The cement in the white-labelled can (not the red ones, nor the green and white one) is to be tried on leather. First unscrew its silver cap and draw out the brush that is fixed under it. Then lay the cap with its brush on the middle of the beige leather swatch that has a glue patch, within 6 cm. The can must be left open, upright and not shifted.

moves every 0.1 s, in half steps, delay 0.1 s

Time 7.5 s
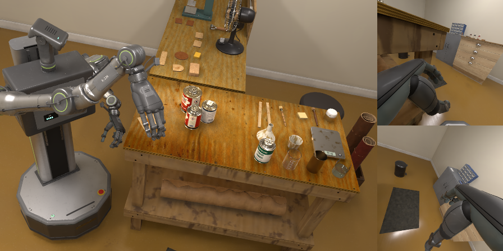C544 R496721485500600500562500421114t518487647i525624648m505625649r485625645l467623622e419726507 L436882598463566435422516560059t518483648i528406649m507406649r488452579l475453571e381832710

R496444499e500446500 L498444500e502446500
R496444499e500446500 L498444500e502446500
R496442499e500442502 L498440500e504444501
R496442501e500442502 L498442500e504444501
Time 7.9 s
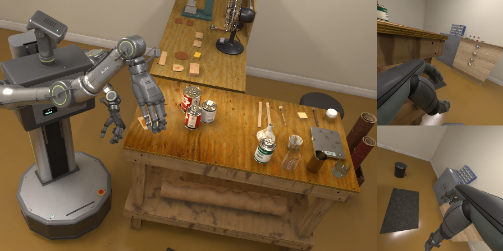C544 R496712484500600500562500421114t518487647i525624648m505625649r485625645l467623622e419718507 L436872598463566435422516560059t518483648i528406649m507406649r488452579l475453571e381823710

R496442501e500444502 L498442500e502446500
R496440501e500442502 L498442500e502446502
R496442501e500444502 L498444498e502446500
R496442501e500442502 L498442498e502446500
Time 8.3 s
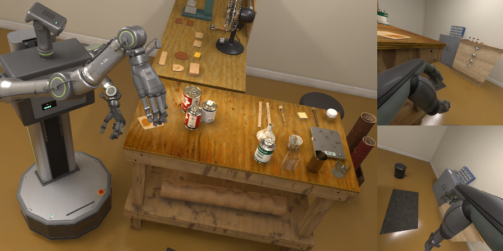C544 R496703484500600500562500421114t518487647i525624648m505625649r485625645l467623622e419709507 L436863598463566435422516560059t518483648i528406649m507406649r488452579l475453571e381814710

R496440501e500442502 L496442501e502444502
R496440501e500442502 L496442501e502444502
R494442501e500444500 L496442501e504444501
R494444501e500446500 L498444500e504446501
